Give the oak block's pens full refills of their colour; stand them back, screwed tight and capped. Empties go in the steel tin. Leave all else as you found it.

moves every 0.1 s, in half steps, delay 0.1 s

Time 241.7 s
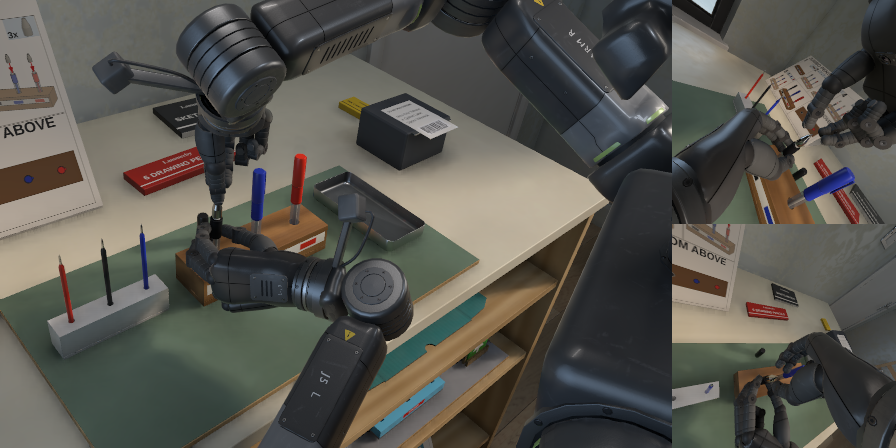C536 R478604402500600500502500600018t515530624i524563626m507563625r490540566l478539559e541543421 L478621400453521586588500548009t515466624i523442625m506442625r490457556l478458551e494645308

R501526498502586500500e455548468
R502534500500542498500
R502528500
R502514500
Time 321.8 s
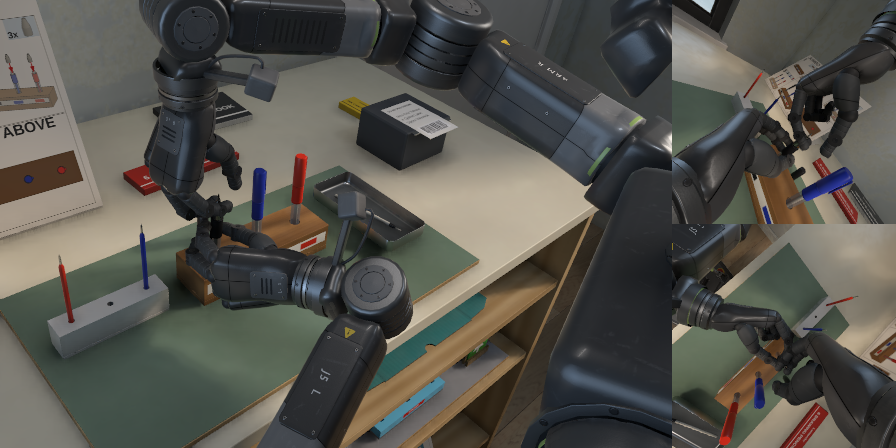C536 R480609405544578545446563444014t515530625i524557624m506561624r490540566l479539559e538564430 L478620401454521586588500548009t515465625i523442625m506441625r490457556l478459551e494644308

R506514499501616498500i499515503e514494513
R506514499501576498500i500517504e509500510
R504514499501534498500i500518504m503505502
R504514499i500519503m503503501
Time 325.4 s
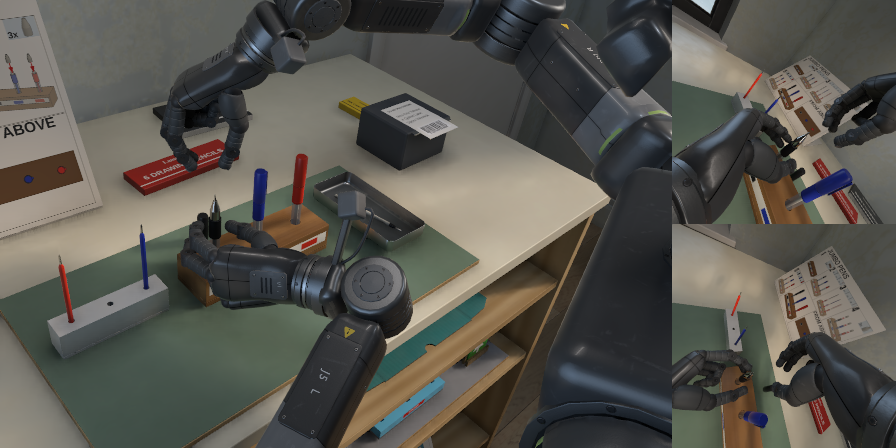C536 R473601413501600500401501488023t515528625i524565625m507566625r490540566l479539559e565562451 L478620401453521586588500548025t515473625i523433626m506433626r490459563l478460556e493644308

R489556546500422502500 L518490465r500500502
R494572526500442502500 L521490462500500502500r500500502
R500576508500464500500 L516490467m501500500l500500501
R502564501500480500500 L510494481r500501501
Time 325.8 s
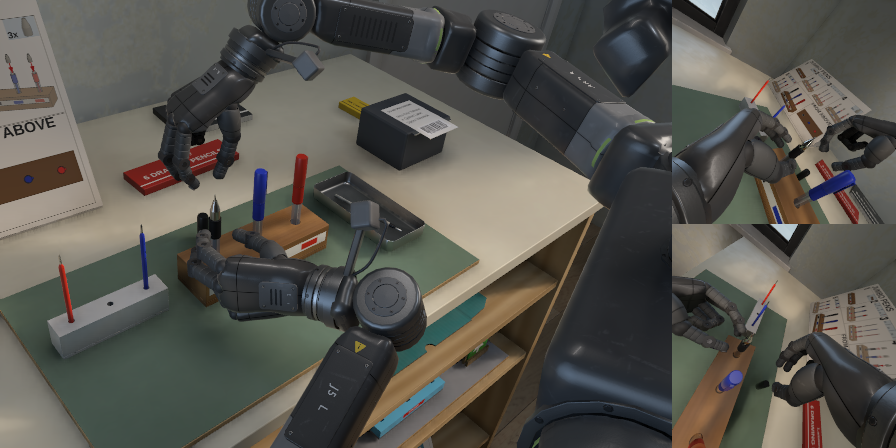C536 R471614421500600500417500444023t515528625i524565625m507566625r490540566l479539559e564576453 L481619395453521586588501548025t515474625i523433626m506433626r490459565l478460558e494646306

R501542498500490500500e498518499 L504498493500500500500
Ll501500501
Ll501501501
R501498498
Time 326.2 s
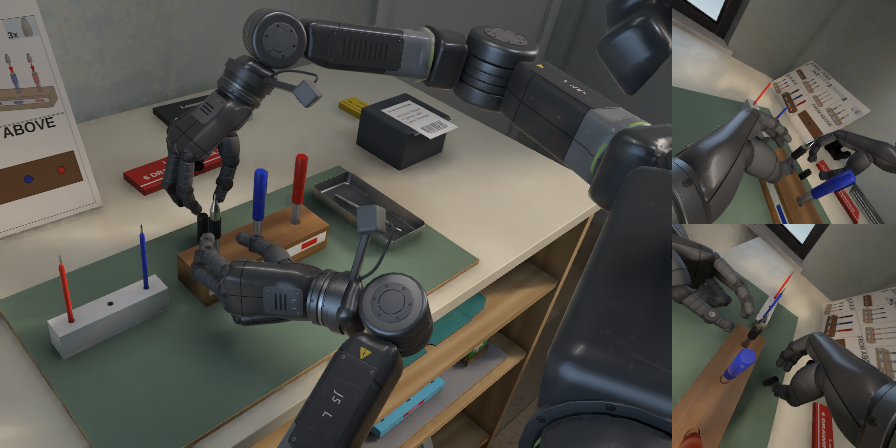C536 R471622421500600499421500439023t515528625i524565625m507566625r490540566l479539559e564580453 L482618394453521586588501548025t515474625i523433626m507433626r490460566l479460559e494646304

hold
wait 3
R498512500
R497528503502498501500
R497540503
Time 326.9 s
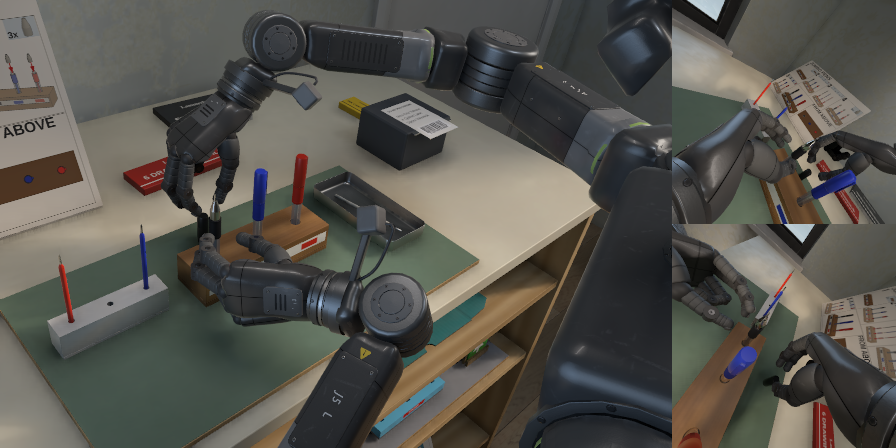C536 R471624421500600500421500439023t515528625i524565625m507566625r490540566l479539559e564581453 L482618394453521586588501548025t515474625i523433626m507433626r490460566l479461560e494646304

R499540502
R500534500
R500526498
R500516498
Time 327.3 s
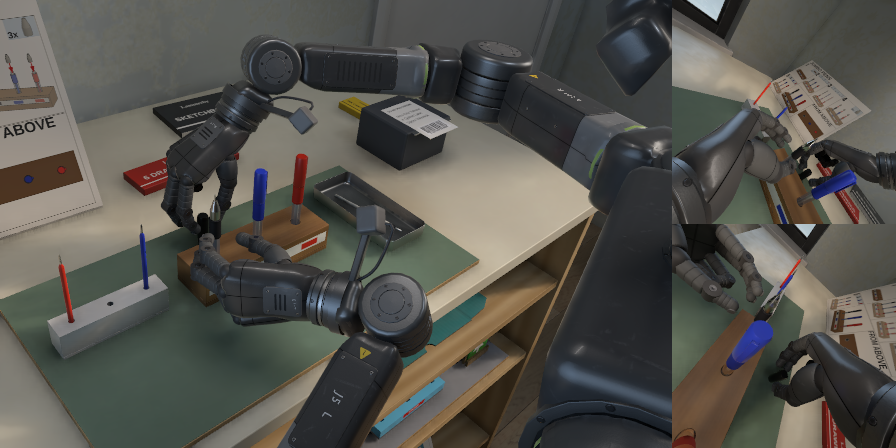C536 R470632422500600500421500438023t515528625i524565625m507566625r490540566l479539559e564586453 L482618394453521586588501548025t515474625i523433626m507433626r490460566l479461560e494646304

hold
R501498498
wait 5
R499498496
hold
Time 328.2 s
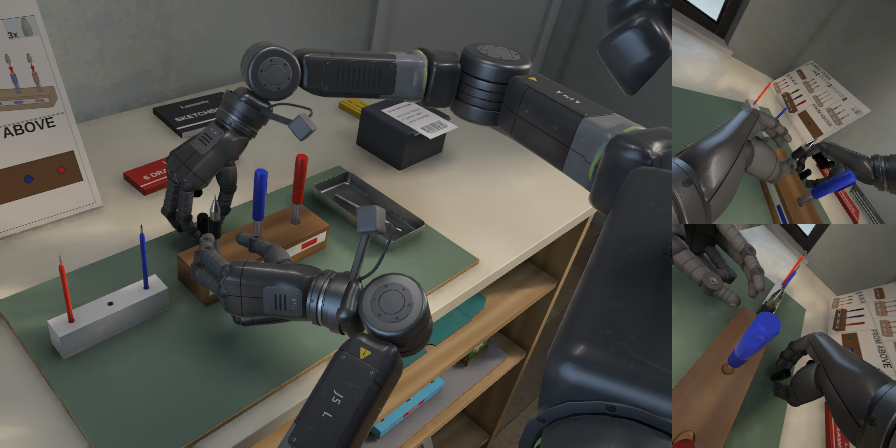C536 R470633422500600500421500438023t515528625i524565625m507566625r490540566l479539559e564586453 L482618394453521586588501548025t515474625i523433626m507433626r490460566l479461560e494646304

hold
hold
Rt500504500i500499501m500497500
Rt500506500i500496501m500495500
Rt500506500i500496500m500495500
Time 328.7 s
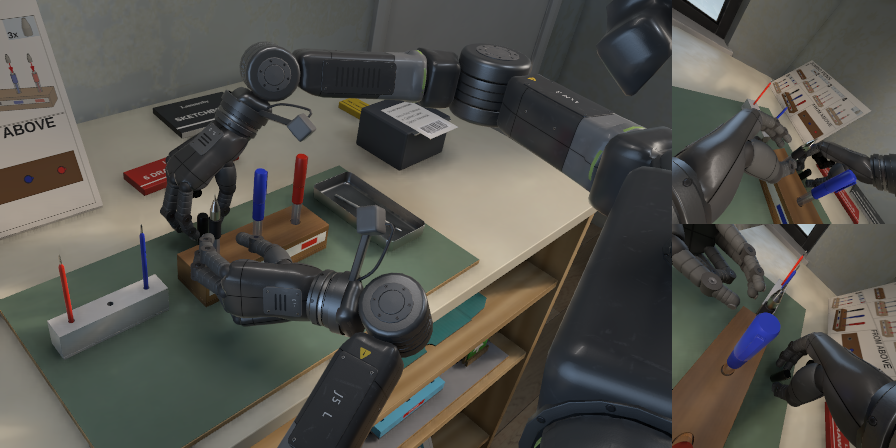C536 R470633422500600500421500438022t515528625i524565625m507566625r490540566l479539559e564586453 L482618394453521586588501548025t515474625i523433626m507433626r490460566l479461560e494646304

Rt500505500i500493500m500495500
Rt500505500i500494500m500495500
Rt500503500i500494500m500497500
Rt500500499i500493499m500500499
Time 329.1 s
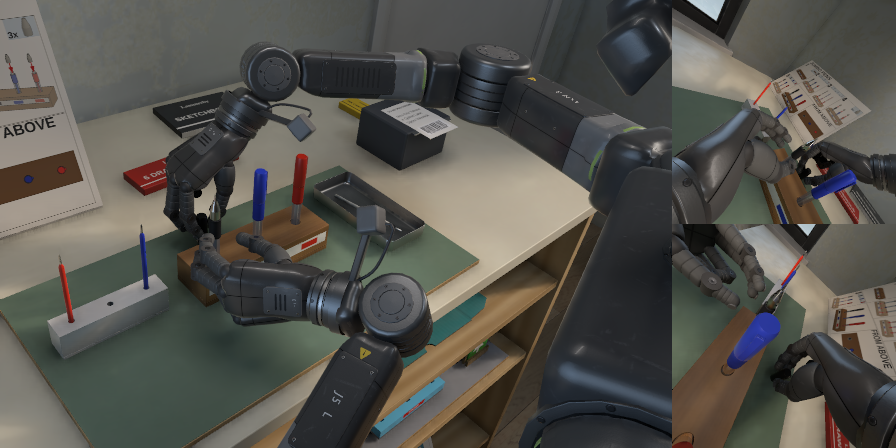C536 R470633422500600500421500438009t515534625i524558626m507560626r490540566l479539559e564586453 L482618394453521586588501548025t515474625i523433626m507433626r490460566l479461560e494646304

Rt500503499i500496499m500498499
Rt501512496i499496498m499494497r500500499l500500499
Rt502520494i498495498m499491497r500500497l500500497
R501494498t502520493i498494497m499491496
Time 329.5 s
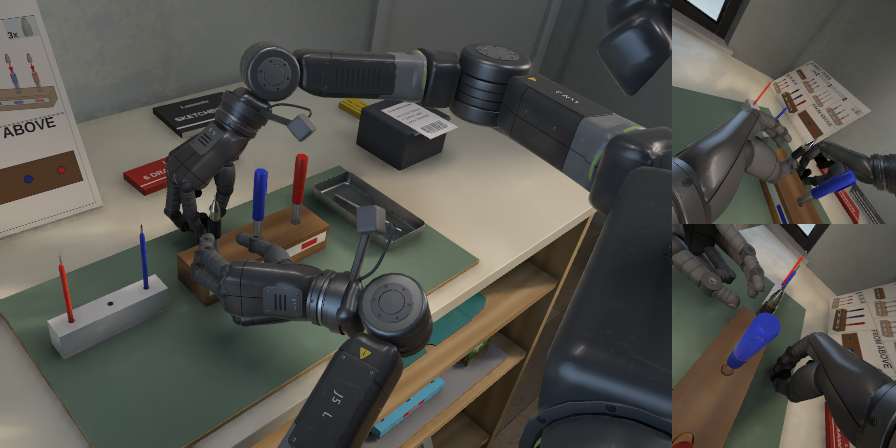C536 R470633422500600500421500438008t515534625i525555625m507559625r490540566l479539559e564586453 L482619394453521586588501548025t515474625i523433626m507433626r490460566l479461560e494646304

R501476498t502518494i498493497r500500497
R501454498i498492497m500490496r500500497l501501498
R500428498l501501498e496464499
R500410498500506500500r500500497l501501498e498454499
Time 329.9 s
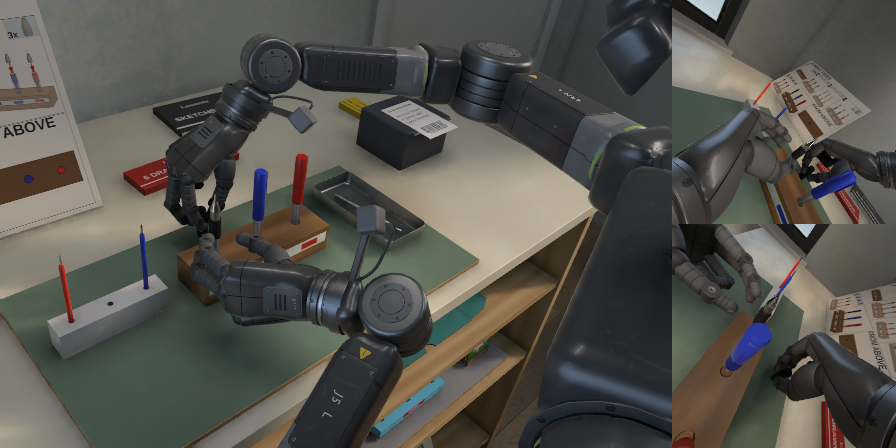C536 R470629422500600500421500438005t515537624i524555625m506560626r490540562l479540556e564585453 L482619394453521586588501548025t515474625i523433626m507433626r490460566l479461560e494646304

R499394496500526500500t501516494m499489495r500501497l500500498e506440500
R501386496500548500500
R504386491500566500500r500501498l500500498
R508396482500576500500t502519493m499488495r500501498l500501498
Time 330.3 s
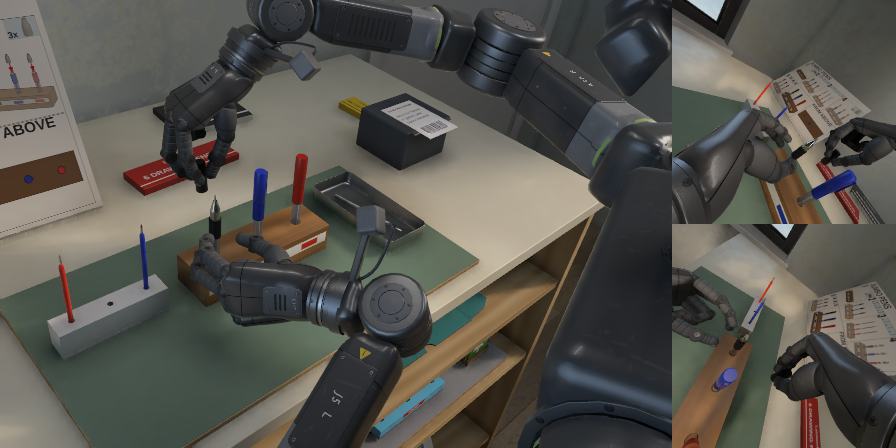C536 R470610422500600500412500453005t515537624i524554625m507560626r490541559l479540553e565573453 L482619394453521586588501548025t515474625i523433626m507433626r490460566l479461560e494646304

R513430460500580500500t502521492i498492497m499487494
R518470440500580500500t502523491i497491496m499486494r500501499e493434479
R522492424500582500500r500501499l500501499e475438467
R525498418500586500500m499486493e455438452
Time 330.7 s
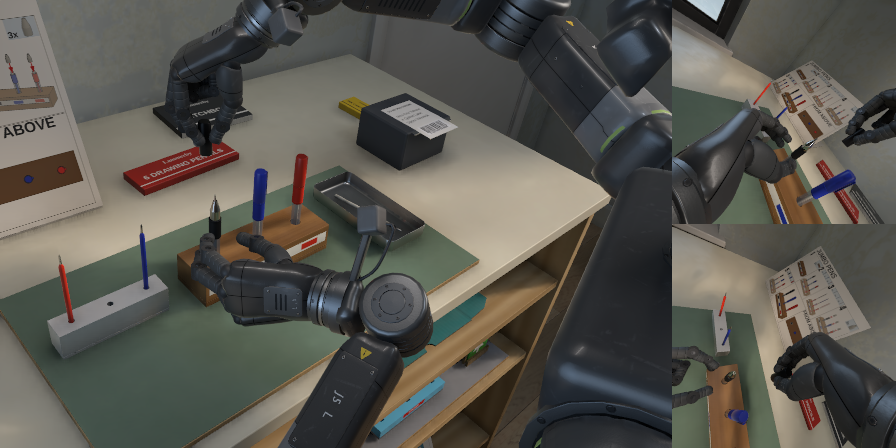C536 R473595415500600500400500505005t515537624i524554625m506559626r490541557l478541552e566559450 L482618394453521586588501548025t515474625i523433626m507433626r490460566l479461560e494646304

R520512431500572500500r499501499e451458454
R514530455500546500500e462486470
R507544480500520500500e476506487
R504550493500506500500
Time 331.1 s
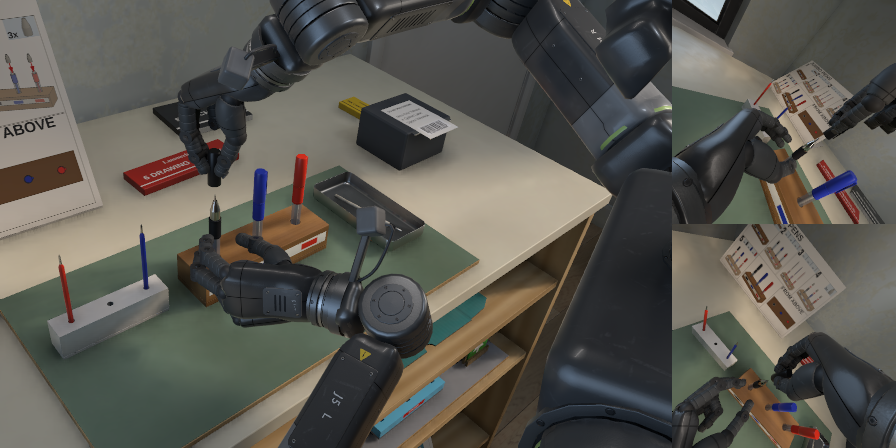C536 R476598402500600500414500551005t515537624i523554625m506559626r490542556l478542551e558550442 L481618393453521586588501548025t515474625i523433626m507433626r490460566l479461560e494646304

R502544500t500516494i499494498m500490495r500501500
R502532500 L501496498
R501522498
R501518498i499494498
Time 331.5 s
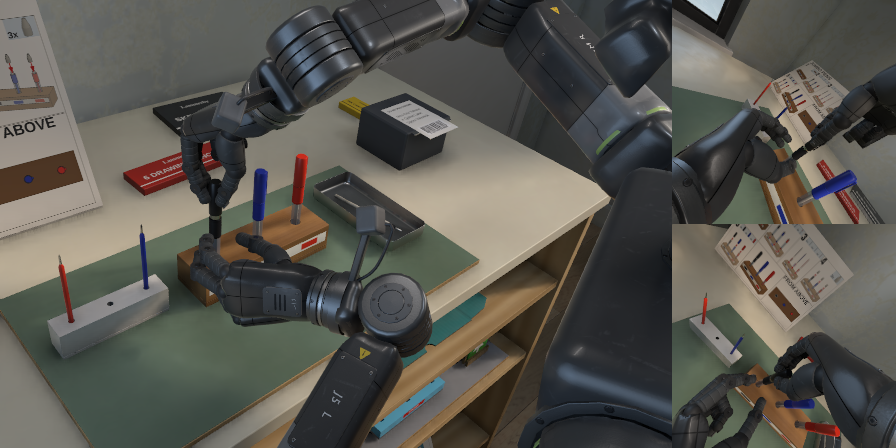C536 R477607402500600500415500553005t515537624i523555625m506559626r490543556l478542551e556554443 L482618394453521586588501548025t515474625i523433626m507433626r490460566l479461560e494646304

R501516498t500517494i499494498m500489495
Rt501520493i499493497m500488495
Rt501522492i498492497m499487495
Rt501523491m499487494
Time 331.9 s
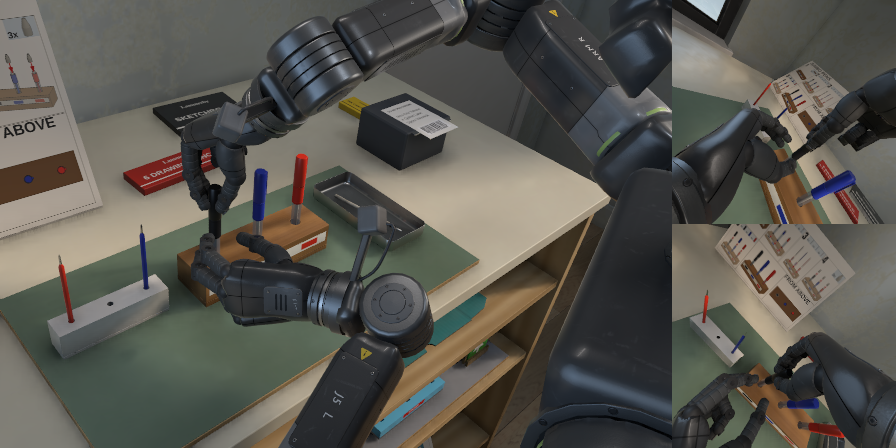C536 R477608401499600500415499553004t515537624i524553625m506559625r490543556l478542551e556555443 L482618393453521586588501548025t515474625i523433626m507433626r490460566l479461560e494646304

hold
R502498500500500500500m500486494
hold
hold
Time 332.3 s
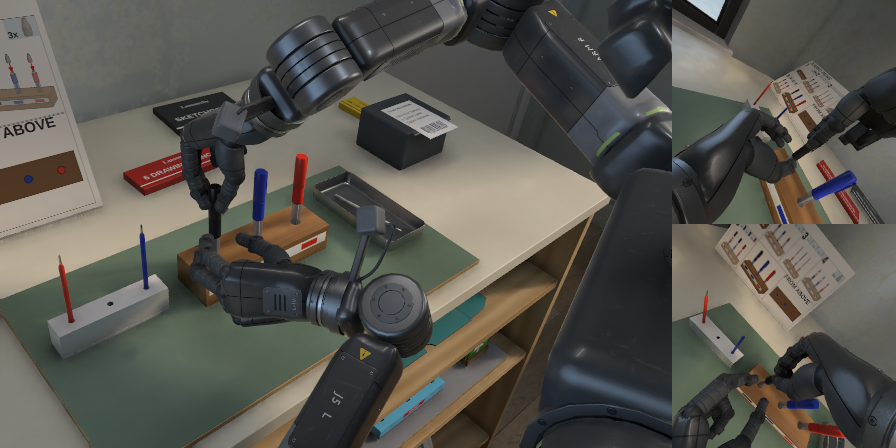C536 R477608401499600500415499553004t515537624i523553625m506559625r490543556l478542551e556555443 L481618393453521586588501548025t515474625i523433626m507433626r490460566l479461560e494646304

R501500498
hold
R501498498
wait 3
R502506500t500516494i499495498m499490496 L513498509
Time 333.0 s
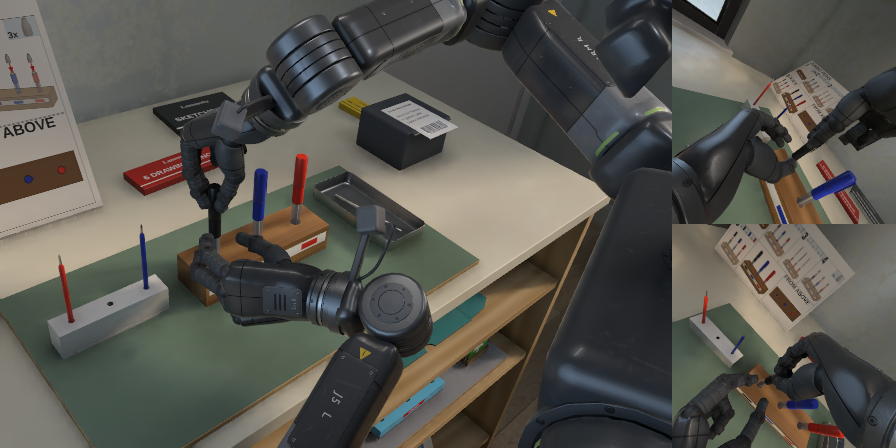C536 R477608401499600500415499553004t515537624i523553625m506559625r490543556l478542551e556554443 L482618393453521586588501548025t515474625i523433626m507433626r490460566l479461560e494646305

R502512500500502498500t500505499i500499500m500497499 L528498522
R504512499t500499500i500501500m500501500 L544498536e546514544
R504510499500500498500t500499500i500502500 L550500543e553516548
Rt500498500i500502500m500502500 L545498538e532500546
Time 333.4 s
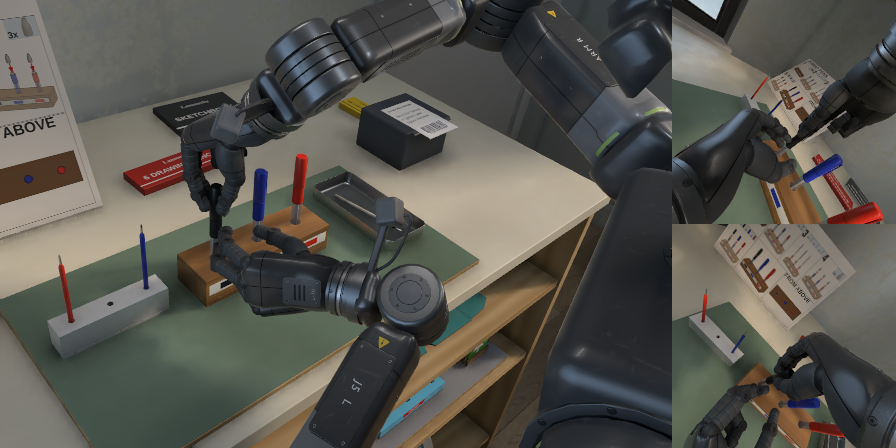C536 R477609401500600500416500554007t515535625i523554625m506561626r490543556l478542551e555555443 L488618399453521586588501548025t515474625i523433626m507433626r490460566l479461560e499647310

R500498500t500498500i500503500m500502500 L533498527e503484536
R500480498t500494499i500508500m500506499r500499502l500499501 L517496512e493484520
R501458498t500493499i500509500m500506499r500497503l501498503 L507498502e494494508
R507438502t500495500m500503500r500496505l501498506
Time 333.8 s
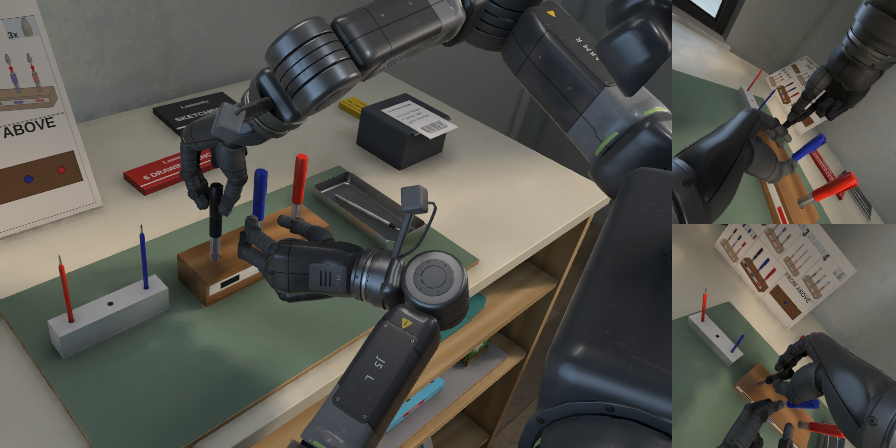C536 R477608402500600500415500553016t515531624i523560625m506565625r490543557l478542551e556555443 L493618404453521586588501548025t515474625i523433626m507433626r490460566l479461560e502646317

R517434510r500499506l500499504
R536450530i500502500r500500505
R554472544m500499500r500500502l500500502
R552486545r500500502e561498530
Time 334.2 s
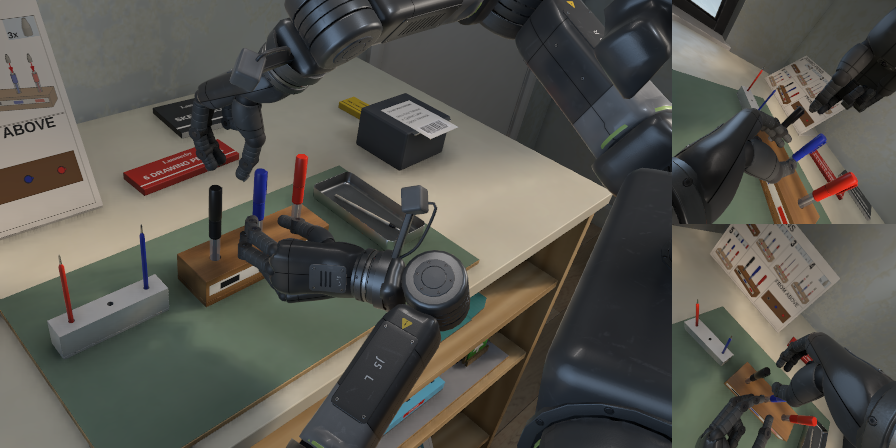C536 R482597406500600500415500553023t515528625i523565625m506566625r490540563l478540556e561551444 L493618404453521586588501548025t515474625i523433626m507433626r490460566l479461560e502646317

R539492531r500500502
R520496515l501500502
Rr500500502
Rr500500501
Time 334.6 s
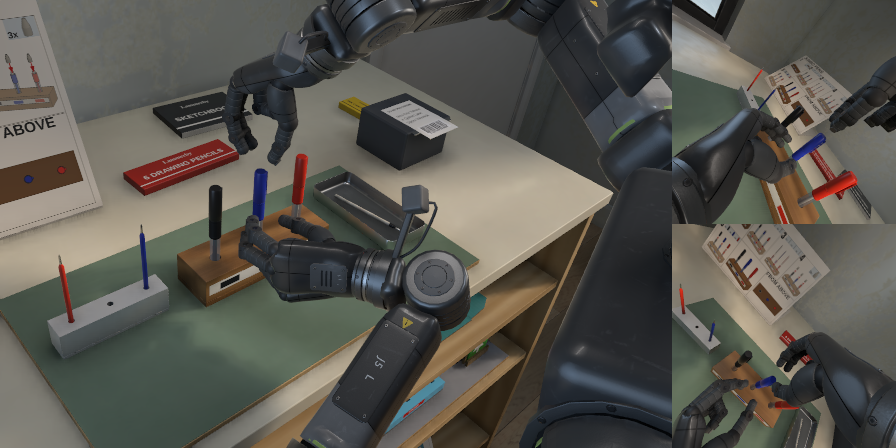C536 R489596412499600500415499553023t515528625i523566625m506566625r490540565l478540559e571551450 L493618404453521586588501548025t515474625i523433626m507433626r490460566l479461560e502646317

Rl500499501
hold
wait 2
R501512498 L496500507t500498500i500502500m500501500e495494505
R504528499 L492502518501500498500e489486513
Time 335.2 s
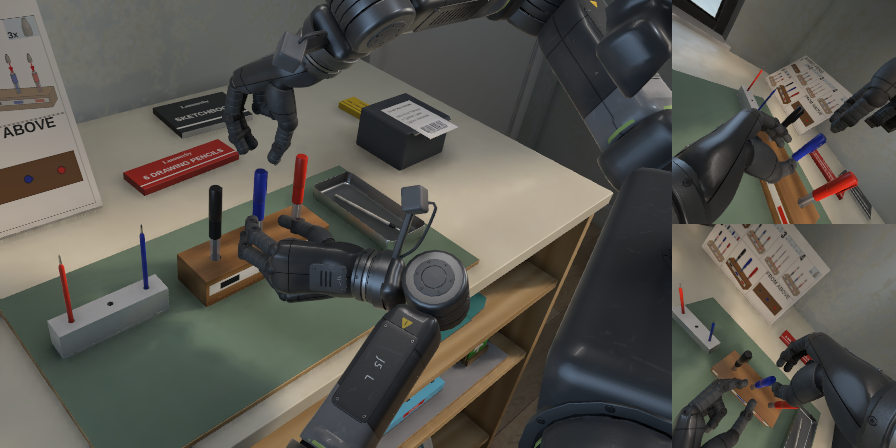C536 R488596412500600500415500553023t515528625i523566625m506566625r490540566l478539560e571551450 L493618404453521586588501548025t515474625i523433626m507433626r490460566l479461560e502646317

R504540499 L488504528e480476519
R504540499 L487506530e476472520
R503538497 L487504524e480474517
R501528496 L491502515e484480512
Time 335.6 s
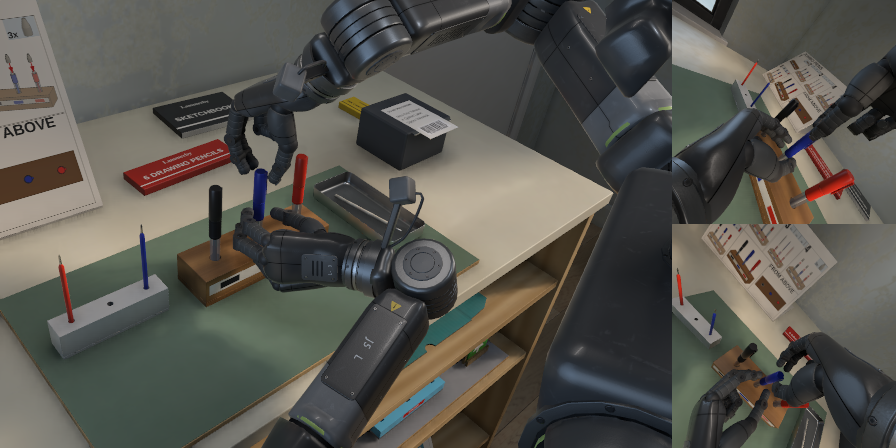C536 R489604413500600500415500553023t515528625i523566625m506566625r490540566l478539560e571554451 L491620410453521586588500548022t515472625i523435626m507434625r490460566l479461560e498642321

R501516496 L497500505
L500498500
hold
hold
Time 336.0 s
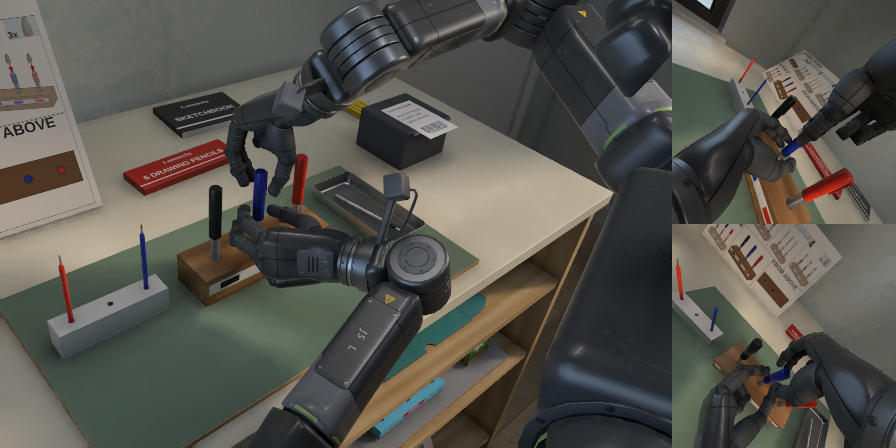C536 R489608412500600500415500553023t515528625i523566625m506566625r490540566l478539560e570556451 L490620412453521586588500548022t515472625i523435626m507434625r490460566l479461560e496639322

Rt500506500i500496500m500495500 L500498498t500495500i500507500m500506500
hold
Rt500506500m500495500 Lt500495500i500507500m500506500
Rt500505500i500496500m500495500 Lt500495500i500507500m500506500
Rt500505500i500496500m500495500 Lt500499499i500503499m500501499
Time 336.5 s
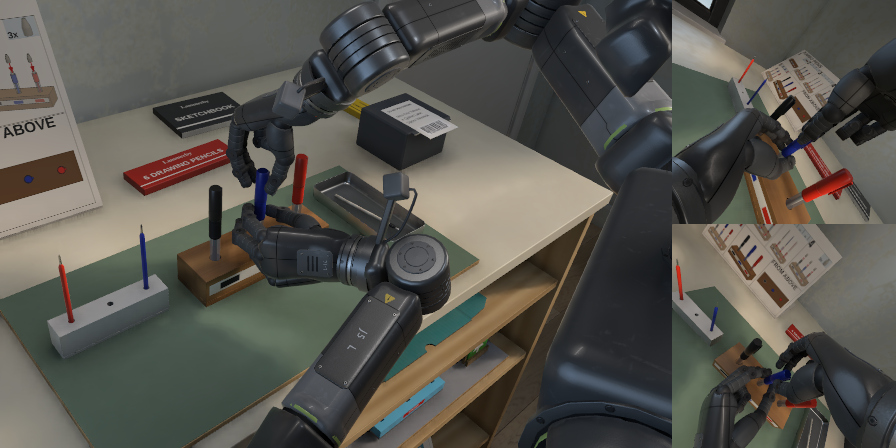C536 R489608412500600500415500553014t515533625i523562625m506561625r490540566l478539560e570556451 L490620412454521586588500548013t515468625i524441626m507439626r490460566l479461560e496639322

Rt501500500m500499500 Lt501492497i499506497m499504497r500500499l500500499
Ri500496500 Lt502484494i498508496m499506496r500500497l500500497
Ri500496500 Lt502480493i498510496m499509496l501500497
Rt500501499i500496500 Lr500500497
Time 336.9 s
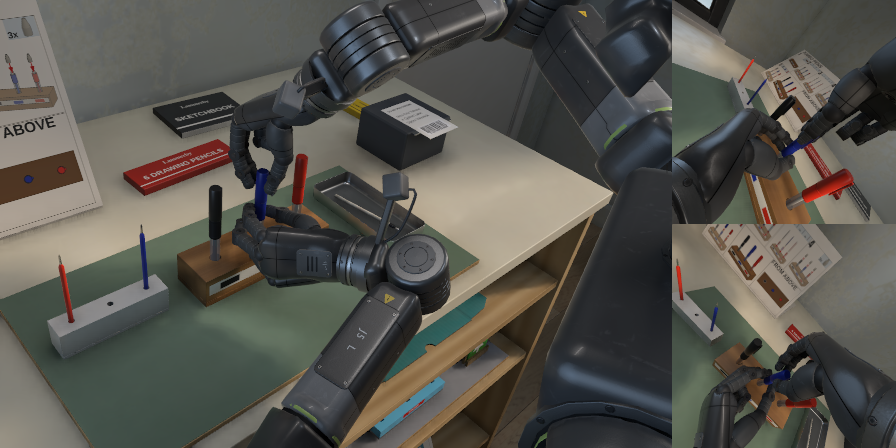C536 R489607412500600500415500553011t515533625i523558625m506559626r490540566l478539560e570556451 L490620412453521586588500548010t515466624i524443626m506441625r490460565l479461558e496639322

Ri500495500 Lt502483494r500500497l501499497
Rt500506498i500499499m500498499
Rt500512497i499498499m500495498r500500498l501500498 Lr500500497
Rt501517495i499496498m500493497r500500497 Lr499500497l500500498
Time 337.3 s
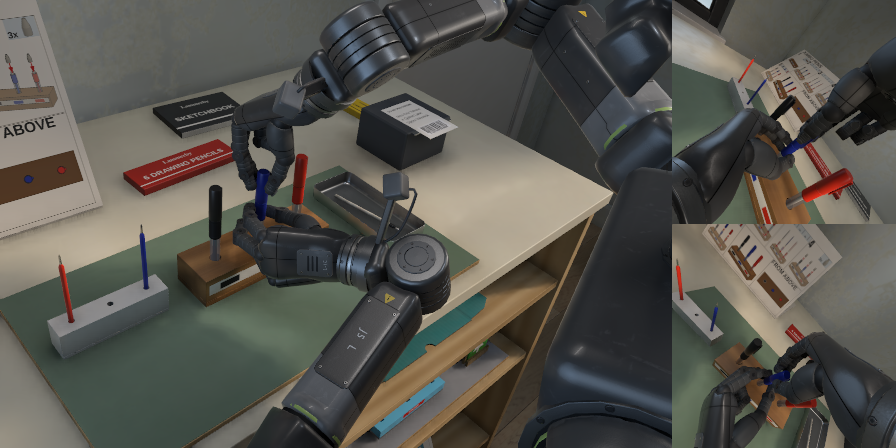C536 R489607412500600500415500553010t515532625i524554626m506559625r490540566l478539560e570556451 L490620412454521586588500548009t515466624i524443626m506441625r491460561l479460555e496639322

Rl501501497
Rt501513496i499494498r500500497
Rr500500497l501500497 Lt501483494i498510496m500508497r500499498l500499498
Rr500500497l500500498
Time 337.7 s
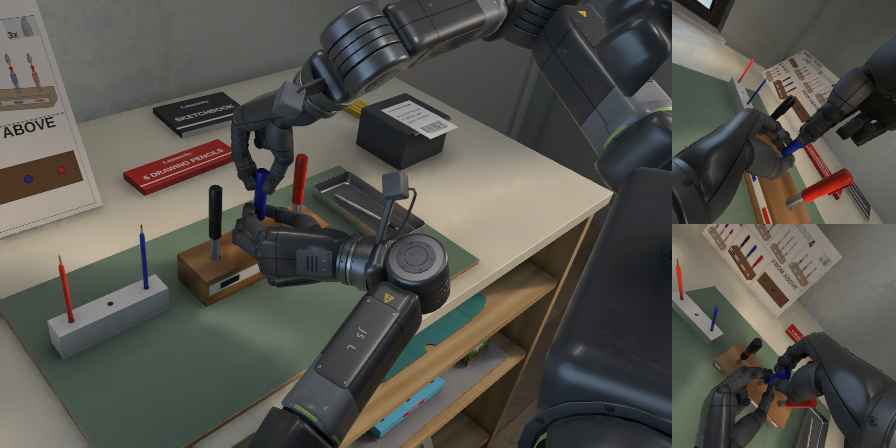C536 R489608412500600500415500553006t516535624i524555625m506558625r490540563l479540557e570556451 L490620412453521586588500548009t515466624i524443626m506441625r490460558l479460553e496639322

Rr500500497l500500498
Rr500501497l500500498
R500496498 Lr500498499l500499499
R500488498r500501498l500501498
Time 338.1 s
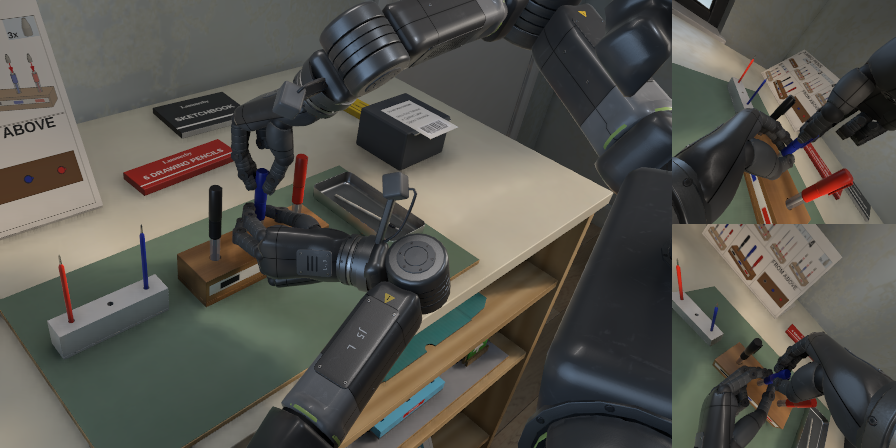C536 R489608412500600500415500553006t516535624i524555625m506558625r490540559l479540554e570556451 L490620412454521586588499548009t515466624i524443626m507441625r490459557l479459551e496639322

R500480498
R500468498t501514495i499494497r500501498l500501498
R500456498500498500500t501516495i498493497m499493497l500501499
R499448502500488498500t501513496i499495498m499494497r500501499l500501499
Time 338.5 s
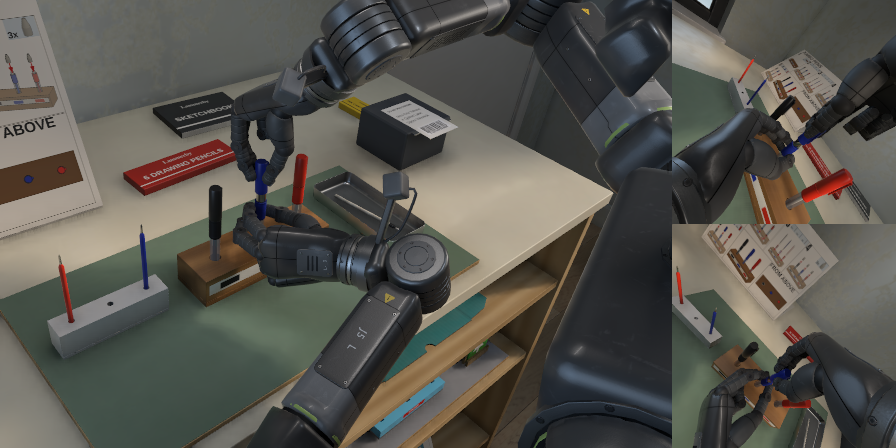C536 R489603413500600500415500553006t516535624i524554625m506558625r490541557l478541552e571555451 L490620412454521586588499548008t515466624i524443625m507441625r490458556l478458550e496639322

R497444511500474498500r499501499
R492458527500448500500t501512496
R489482540500426500500i498494498m500493497r499501499
R487498549500412500500e540548529
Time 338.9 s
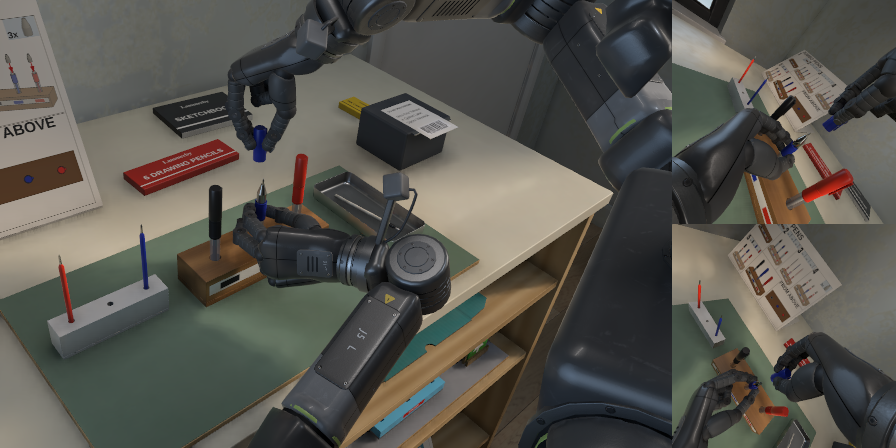C536 R488594416501600500404501530005t516536624i524555625m505558625r490542556l478542551e575554452 L490620412454521586588499548008t515466624i524443625m507441625r490458556l478458550e496639322

R487500549500410500500t500514495i498493497m500492496r500501500e523542519
R487500547500410502500t501516495i498492497m500491496
R486508545500412502500t501517494
R488534536499428502500
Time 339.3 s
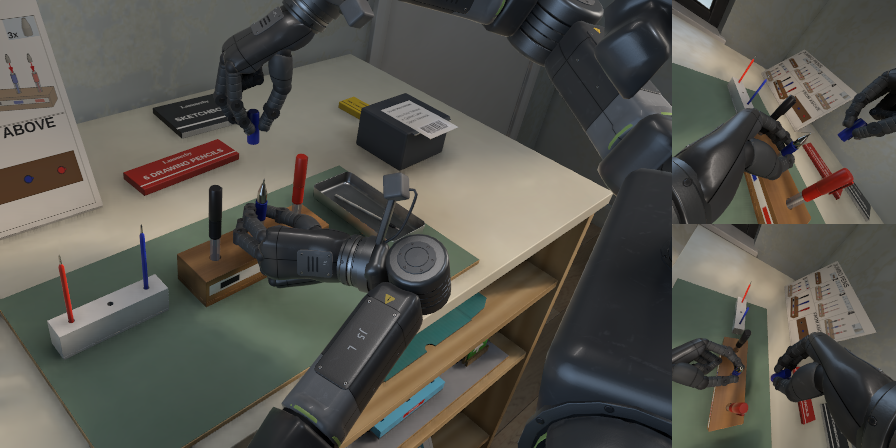C536 R485595427501600500405501468005t516536624i523554625m506558625r490543556l478542551e580563457 L490620412454521586588500548008t515466624i524443625m507441625r490458556l478458550e496640322

R494568526500446500500
R499592513502470500500
R500602502e503544505
R501606498t500513495i499493497m500492496e512540505
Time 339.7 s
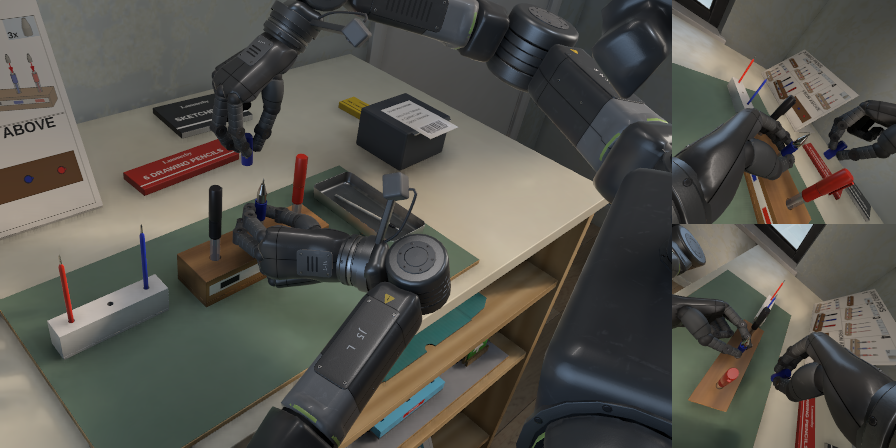C536 R484609432500600500420500439005t516536624i523555625m506558625r490543556l478542551e576574457 L490620412454521586588499548008t515466624i524443625m507441625r490458556l478458550e496640322

R501600498t499511497i499494498m500493497e509540504
R501582498e507538502
R501564498500500500500i499495498e504530501
R501540498t500512496e500518500
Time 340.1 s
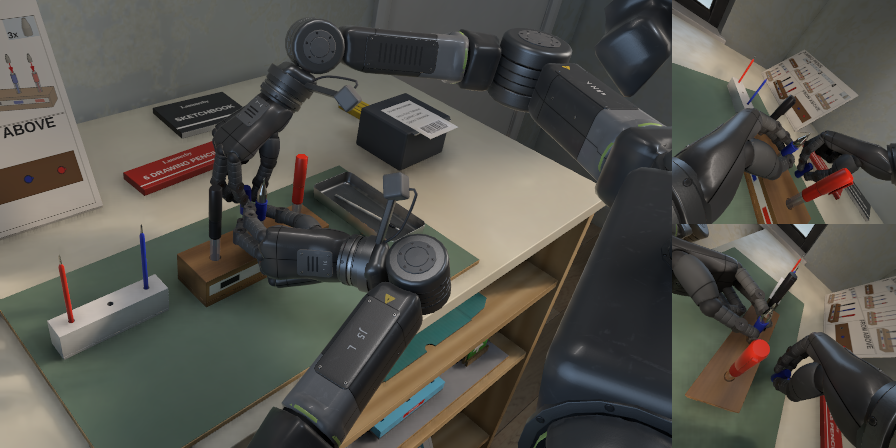C536 R484629432500600500420500439006t515535625i523554625m506558625r490543556l478542551e577582458 L490620412454521586588500548008t515466624i524443625m507441625r490458556l478458550e496639322

R500524498
R500510498
hold
Rt500513496
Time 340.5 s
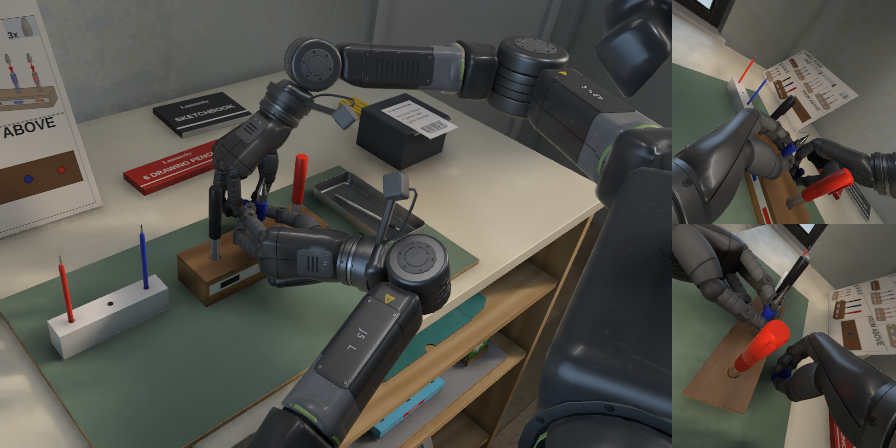C536 R484633432500600500421500439005t515536624i524554625m506558625r490543556l478542551e577584458 L490620412454521586588500548008t515466624i524443625m507441625r490458556l478458550e496639322

Rt501514495i498494498m500492496
Rt501516494i498493497m500491496
Rt501517494
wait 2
Rt500509498i499496499m500495498
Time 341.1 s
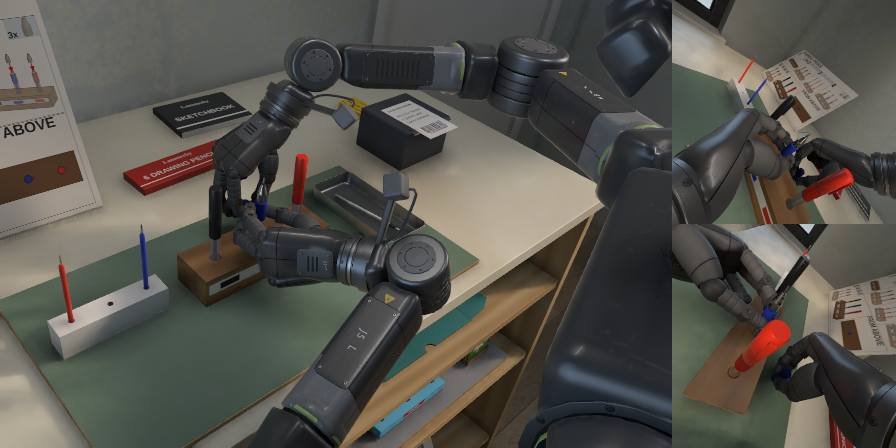C536 R484634432500600500421500439005t515536624i523554625m506558625r490543556l478542551e578584458 L490620412454521586588500548008t515466624i524443625m507441625r490458556l478458550e496639322

Rt500499500i500500501m500499500
Ri500501500m500501500
Rt500499500i500502500m500502500
Rt500499499i500502499m500503499
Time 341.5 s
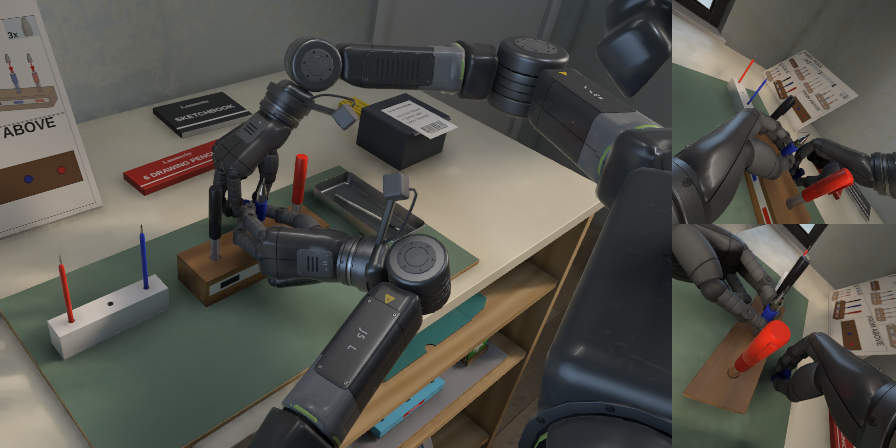C536 R484633432500600500421500439008t515534625i523555625m506559625r490543556l478542551e577584458 L490620412454521586588499548008t515466624i524443625m507441625r490458556l478458550e496639322

R501496498t500498500i500503500m500503500
R501478498t500492499i500511500m500509500r500498503l501498502
R500458498500502500500t500493500r500497504l501497503
R499440496500510500500m500504500r500498506l501498505
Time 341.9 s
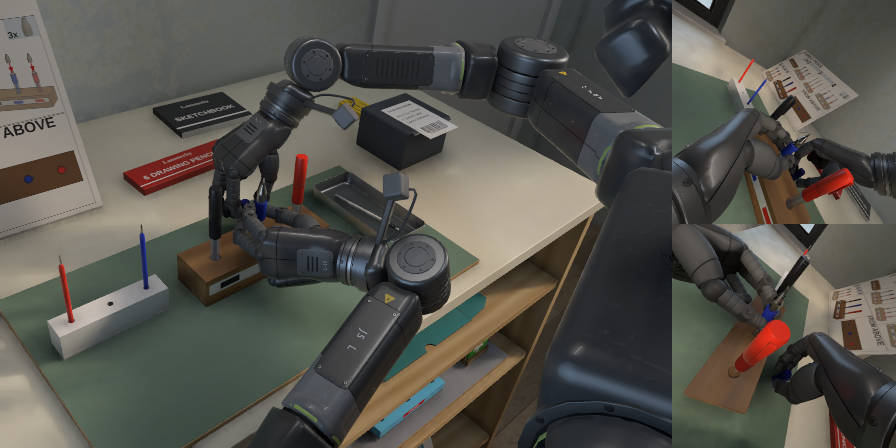C536 R484633432501600500420500439015t515531624i523559625m506563625r490542557l478541551e578584458 L490620412454521586588499548008t515466624i524443625m507441625r490458556l478458550e496639322

R501430496500522500500
R501414498500546500500e521448503
R501402498500568500500r500500502l500500502
R500400494500584498500r500500502
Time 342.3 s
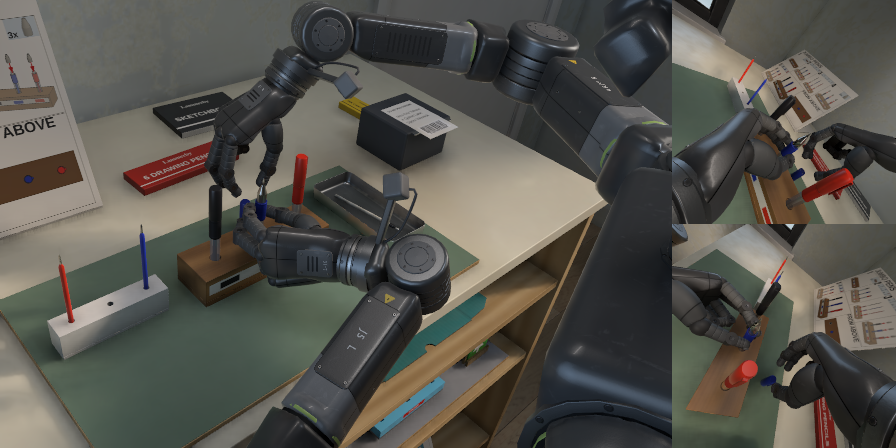C536 R484616432501600500409500459026t515526624i523567625m506567625r490540562l479539556e581573459 L490620412454521586588500548008t515466624i524443625m507441625r490458556l478458550e496639322

R500410490495588495500r500500502l500500502
R500434484487590489500r500500502
R502460477480588485500r500500502l501500502e473450482
R505480470475586482500e468460481
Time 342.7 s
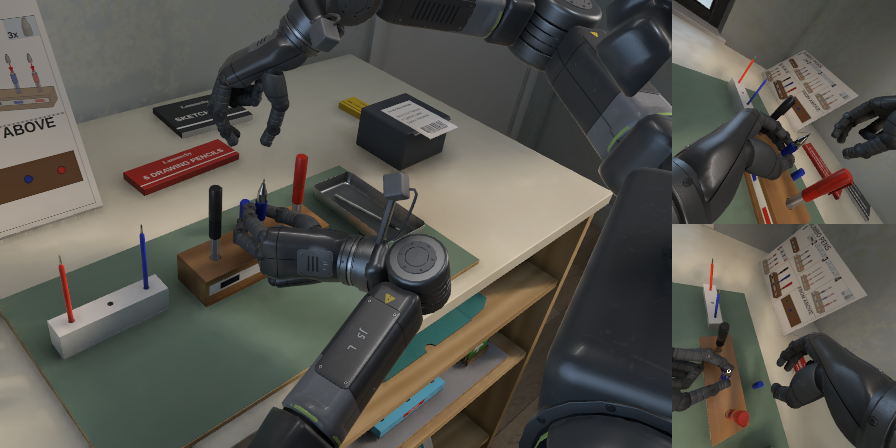C536 R484602430503600495401504511026t515526624i523567625m506567625r490540565l478539558e580564457 L490620412453521586588500548008t515466624i524443625m507441625r490458556l478458550e496639322

R506490467472584480500e466468480
R508496467470582481500e468474481
R510498467470582481500e468478481
R510496467470582481500e468482481
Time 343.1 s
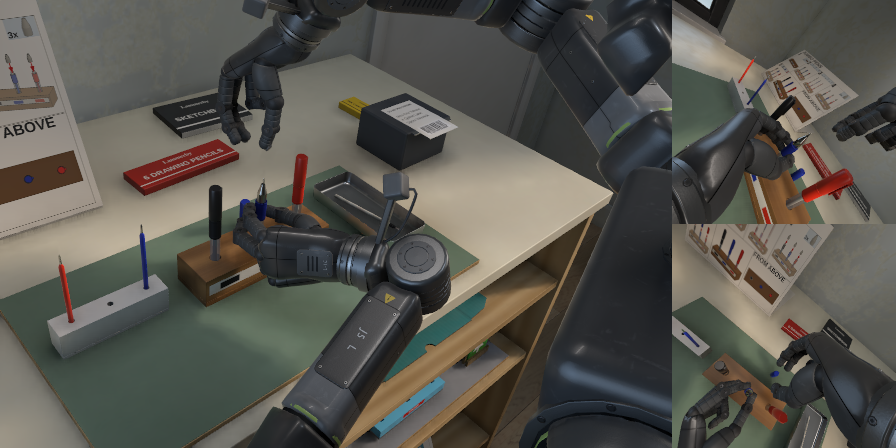C536 R485599423507596472425523562026t515526624i523567625m506567625r490540566l479539560e573557453 L490620412453521586588499548008t515466624i524443625m507441625r490458556l478458550e497639322

R510496467468584479500e469488483
R510496467468582481500e478490487
R512496466470582481500e483490488
R512500466472578480500e485492489
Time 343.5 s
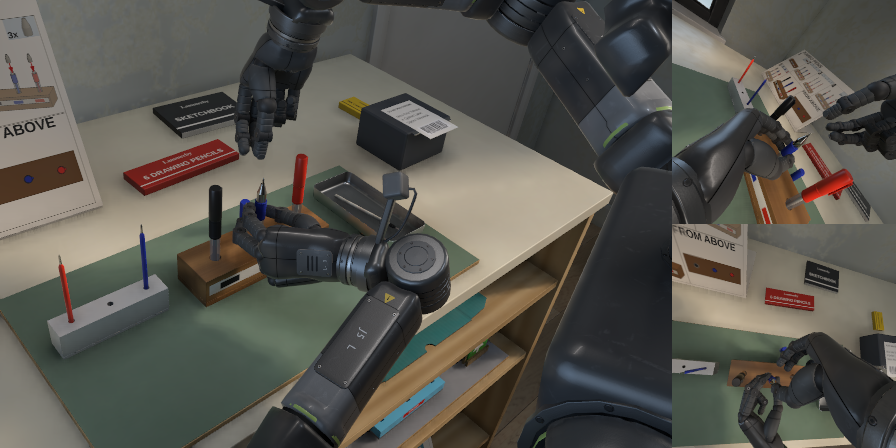C536 R487599416496587450475547584026t515526624i523567625m506567625r490540566l479539560e568554450 L490620412454521586588499548008t515466624i524443625m507441625r490458556l478458550e497639322

R511498468473572482500
R508496475478556487500
R508498482485538491500
R503498489493520496500
